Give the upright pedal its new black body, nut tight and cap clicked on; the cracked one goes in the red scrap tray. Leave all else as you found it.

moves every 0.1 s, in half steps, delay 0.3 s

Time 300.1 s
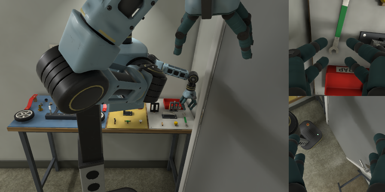C528 R539518347531586541589488456112t519434631i519566631m481566631r481434631e476531326 L588666528499600499401499489028t519522631i519478631m481478631r481522631e515589534

hold
hold
hold
hold
L506490501t500506500i500494500m500494500r500506500
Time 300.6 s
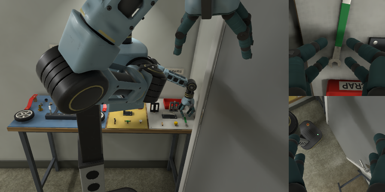C528 R539518347531586541589488456112t519434631i519566631m481566631r481434631e476531326 L588674528500600499400500492028t519522631i519478631m481478631r481522631e517592531

L511484502
L513490501502502499500
L510504500
L506510501
Lr500501500
L500502500500500500500
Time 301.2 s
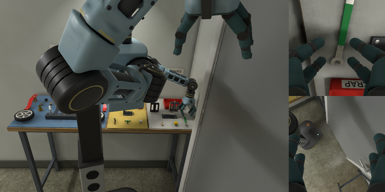C528 R539518347531586541589488456112t519434631i519566631m481566631r481434631e476531326 L590673528500600500400500493040t519528631i519472631m481472631r481527631e518591530

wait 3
L498500501
L498504501
L498508501
L497512500
L497514500
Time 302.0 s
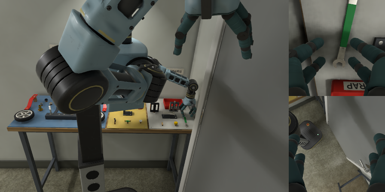C528 R539518347531586541589488456112t519434631i519566631m481566631r481434631e476531326 L590674528500600500400500493040t519528631i519472631m481472631r481528631e519591528

L497514500
L498514501e514490493
L498514501e518484495
L498514501500500500500e523478494
L498512501e520480494
